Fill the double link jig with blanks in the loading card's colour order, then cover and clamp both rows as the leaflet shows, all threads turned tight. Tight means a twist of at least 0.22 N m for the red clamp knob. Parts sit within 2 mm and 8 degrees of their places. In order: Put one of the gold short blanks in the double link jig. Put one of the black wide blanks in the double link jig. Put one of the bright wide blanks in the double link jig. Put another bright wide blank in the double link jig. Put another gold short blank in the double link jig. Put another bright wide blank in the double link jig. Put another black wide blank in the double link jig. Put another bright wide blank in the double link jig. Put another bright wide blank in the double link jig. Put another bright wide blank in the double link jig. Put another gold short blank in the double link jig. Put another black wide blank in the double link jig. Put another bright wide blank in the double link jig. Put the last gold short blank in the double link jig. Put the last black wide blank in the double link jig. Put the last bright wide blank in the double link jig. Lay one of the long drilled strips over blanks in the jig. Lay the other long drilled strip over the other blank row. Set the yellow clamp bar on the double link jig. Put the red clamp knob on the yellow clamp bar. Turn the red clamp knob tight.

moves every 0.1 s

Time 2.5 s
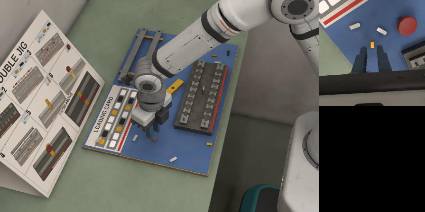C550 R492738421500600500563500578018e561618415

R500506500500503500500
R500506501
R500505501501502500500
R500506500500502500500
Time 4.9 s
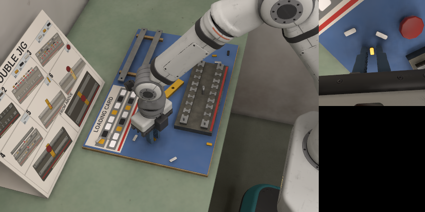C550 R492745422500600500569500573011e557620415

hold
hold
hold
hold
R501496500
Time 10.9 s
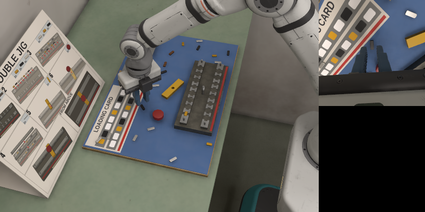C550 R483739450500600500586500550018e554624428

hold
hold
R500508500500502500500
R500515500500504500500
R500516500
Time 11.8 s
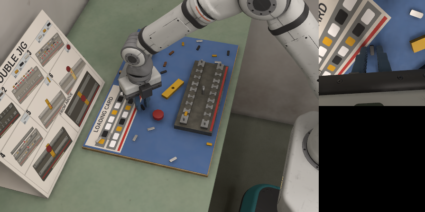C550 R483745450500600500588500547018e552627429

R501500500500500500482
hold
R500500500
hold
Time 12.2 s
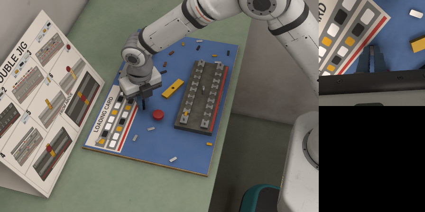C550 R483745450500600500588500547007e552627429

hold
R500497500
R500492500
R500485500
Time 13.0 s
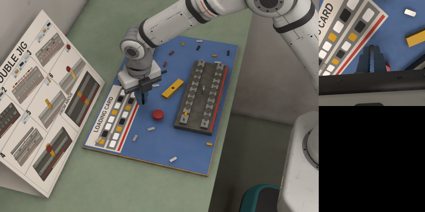C550 R483739450500600500588500547007e554624428

hold
R506496499500505500500
R513493498500510500500
R525491496500518500500
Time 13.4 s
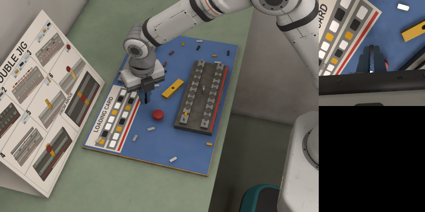C550 R485737450500600500591500541007e557623427

R536492494500524500500
R546493492500527500500
R551494492500527500500
R549497492500527499500
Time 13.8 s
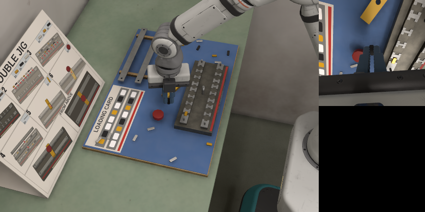C550 R503735447500600500600500506007e569614425

R543499493500527499500
R530501495500521499500
R519503497500514500500
R509507499499507500500
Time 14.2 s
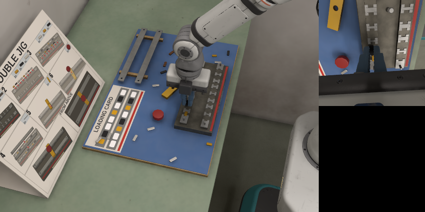C550 R517735445500600500597500474007e578610422

R503509499
R500508500
R499506500
R500503500
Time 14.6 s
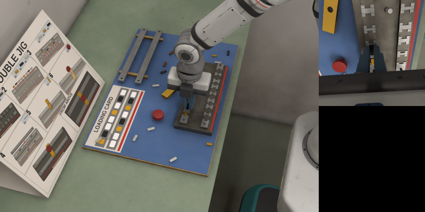C550 R517738445500600500596500474007e576611423

R500502500
hold
hold
R500500500
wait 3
R500500500500500500511
hold
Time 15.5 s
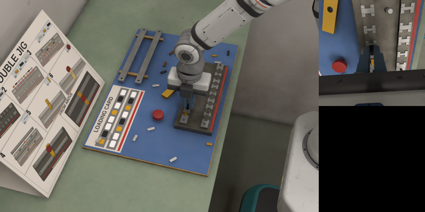C550 R517738445500600500596500474007e576611423

hold
hold
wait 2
R500499500
R500495500
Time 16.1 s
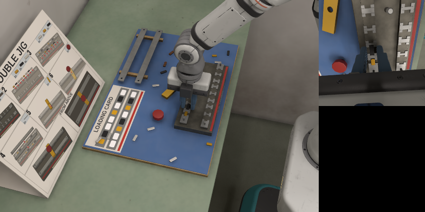C550 R517738445500600500596500474018e576611423

R498492499500501500500
R492492497500502500500
R482494493500503500500
R468496488500505500500
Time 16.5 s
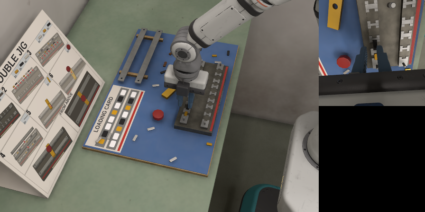C550 R513735444500600500596500471018e576611422

R456498483500507500500
R446500480500508500500
R440501478500508500500
R438502477500507500500
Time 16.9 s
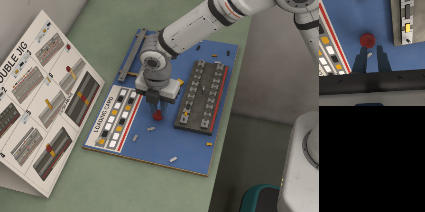C550 R493735436501600500592499461018e563617420

R438503477500507501500
R438504477500507501500
R441504478500507501500
R446504480500508501500
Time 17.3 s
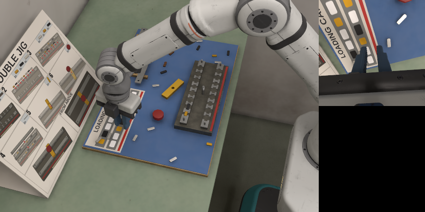C550 R468737426501600501588499452018e546629417

R456504484499507501500
R470505489499505501500
R482504494500503501500
hold
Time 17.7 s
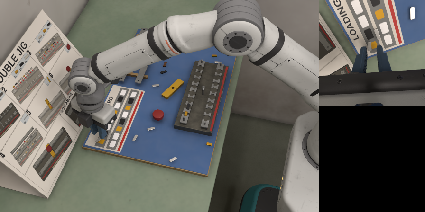C550 R454738421500600500584500446018e537638415

R498500500
hold
hold
R500501500
R500503500
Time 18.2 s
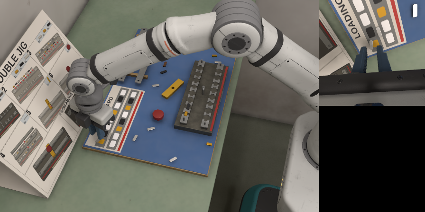C550 R453739421500600500584500445018e537639415

R500505500
R500506500
R500505500
R500505501
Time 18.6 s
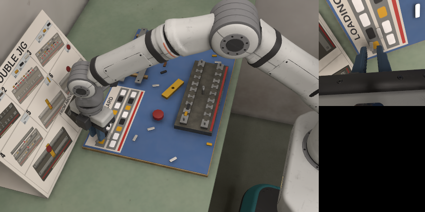C550 R453741421500600500584500445018e536640415

R500506501
R500506501500501500500
R500506500
R500506500
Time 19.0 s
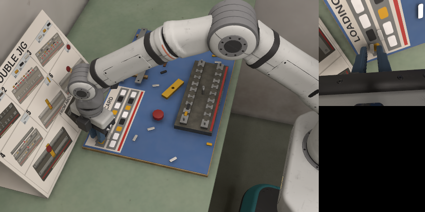C550 R453743421500600500583500445018e535641415

R500506500
R500504500
R501503500
R501502500
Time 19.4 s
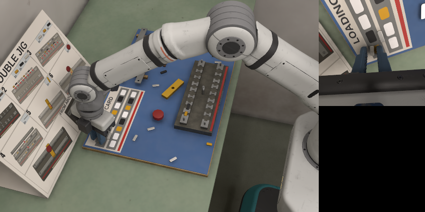C550 R453745421500600500583500445018e535642415

R500502500
R500502500
R500500500
hold
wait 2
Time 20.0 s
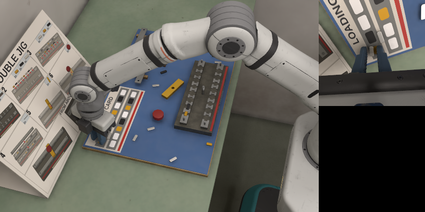C550 R453746421500600500583500445018e534642415

hold
hold
R500499500
R500498500500500500482
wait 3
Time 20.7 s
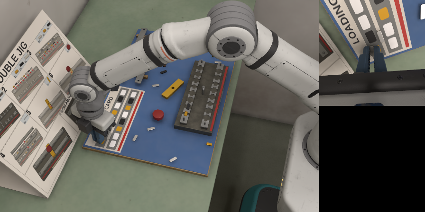C550 R453745421500600500583500445007e535642415

R500499500
R500496500
R500492500
R500486500
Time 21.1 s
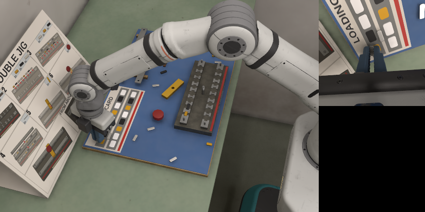C550 R453744421500600500583500445007e535641415

R500483500
R500487500
hold
R500499500
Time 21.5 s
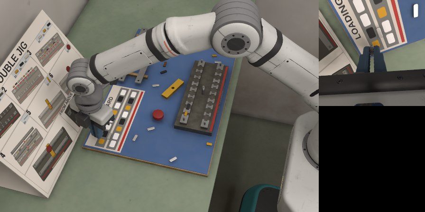C550 R453739421500600500583500445007e536639415

hold
R501499500
R506498502500499500500
R512496506500498500500
R524494511500496500500
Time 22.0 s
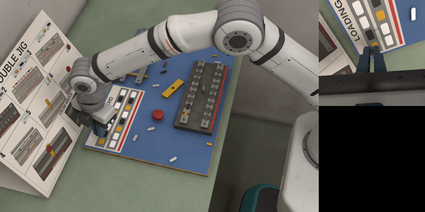C550 R455738422500600500584500446007e538637415

R535494516500494500500
R545494520500493500500
R551495523500494499500
R553495524500494499500
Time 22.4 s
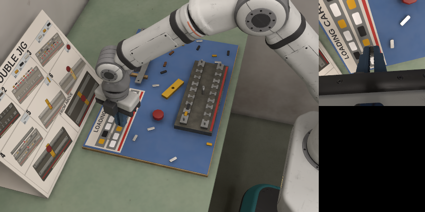C550 R469736429499600500588500452007e550626419

R554495524500493499500
R554496524500493500500
R554497524500494500500
R553497524500494499500
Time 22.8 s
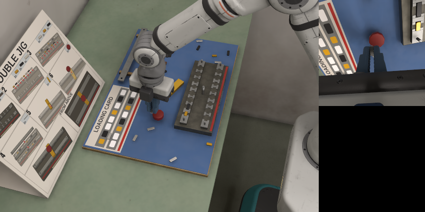C550 R494734440499600500592501462007e564617422

R552498524501494499500
R548499522501493499500
R542500519500494499500
R529502513500495499500
